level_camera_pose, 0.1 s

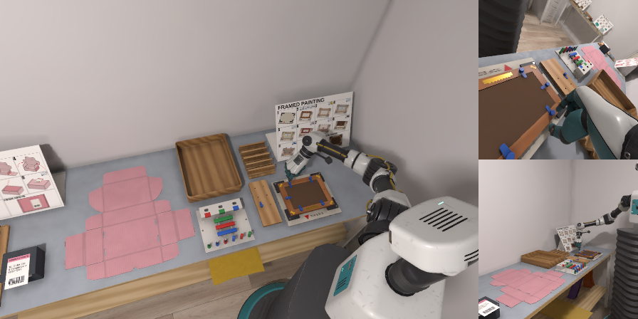R 334 1220 763, 5 100 3, -78 5 -62, 15, tips 15 27 124, 14 71 127, 7 44 74, -10 41 66, -21 39 60. Base. Camera 1292, 5 82 57, 100 -6 0
R584805441505600503422505438015t500500500i500500500m500500500r500500500l500500500 B500500500

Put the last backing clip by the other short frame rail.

R584803440505600503422505438013t500499500i501495499
